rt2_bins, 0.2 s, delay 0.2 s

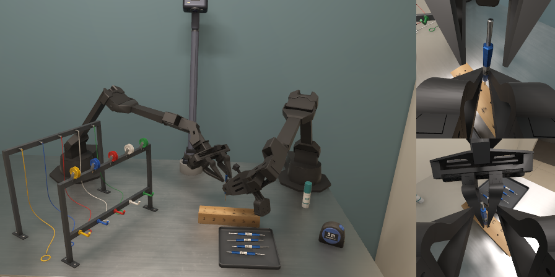R 366 131 153, 56 55 -62, 70 -72 0, 33. L 369 137 112, -57 -56 -60, -70 72 -1, 6. Camera 1416 85 671, -94 -1 -34, -2 100 3

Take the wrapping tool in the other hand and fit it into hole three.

0 128 128 128 128 128 128 131 128 128 128 128 128 128 255
